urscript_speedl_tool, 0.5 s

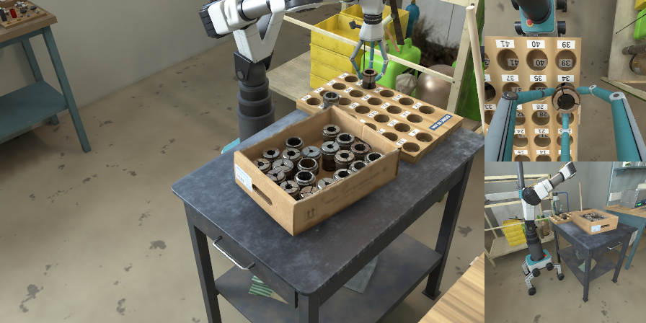R 382 915 1597, 2 100 0, 98 -2 21, 49, tips 0 -30 199, 28 16 199, -27 16 199. Base. Camera 1771, -5 62 78, 100 8 0

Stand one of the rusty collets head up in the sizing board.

speedl(in_tool([-0.002, 0.000, -0.060, 0.00, 0.00, 0.00]), a=5)
rq_move(175)
set_thumb([0.000, -0.042, 0.008])
set_index([0.057, 0.036, 0.017])
set_middle([-0.059, 0.032, 0.018])
set_base([0.000, 0.000, 0.000])
